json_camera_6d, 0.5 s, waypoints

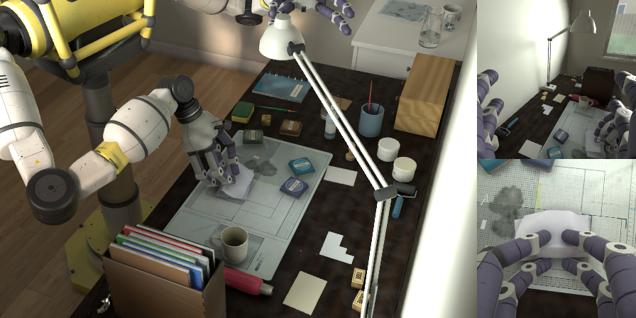R -44 52 1764, 42 77 48, -29 62 -73, 17, tips 29 -21 234, 29 21 234, -29 22 235, -29 -22 235. L 219 -422 1662, 0 69 -72, -100 -1 -1, 202, tips 29 117 235, 29 -117 234, -29 -117 234, -29 117 234. Camera 1953, -1 -77 -64
{"right": {"position": [-0.044, 0.052, 1.764], "rotation": [0.861, -0.167, -0.480, -0.288, 0.618, -0.731], "gripper": 0.017, "thumb": [0.029, -0.021, 0.234], "index": [0.029, 0.021, 0.234], "middle": [-0.029, 0.022, 0.235], "ring": [-0.029, -0.022, 0.235]}, "left": {"position": [0.219, -0.422, 1.662], "rotation": [0.013, -0.722, -0.692, -1.000, -0.009, -0.010], "gripper": 0.202, "thumb": [0.029, 0.117, 0.235], "index": [0.029, -0.117, 0.234], "middle": [-0.029, -0.117, 0.234], "ring": [-0.029, 0.117, 0.234]}}

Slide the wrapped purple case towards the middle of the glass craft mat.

{"right": {"position": [-0.044, 0.057, 1.760], "rotation": [0.861, -0.166, -0.481, -0.290, 0.616, -0.732], "gripper": 0.020, "thumb": [0.029, -0.022, 0.235], "index": [0.029, 0.023, 0.235], "middle": [-0.029, 0.022, 0.235], "ring": [-0.029, -0.022, 0.234]}, "left": {"position": [0.219, -0.422, 1.662], "rotation": [0.014, -0.722, -0.692, -1.000, -0.009, -0.010], "gripper": 0.202, "thumb": [0.029, 0.117, 0.235], "index": [0.029, -0.117, 0.234], "middle": [-0.029, -0.117, 0.234], "ring": [-0.029, 0.117, 0.234]}}
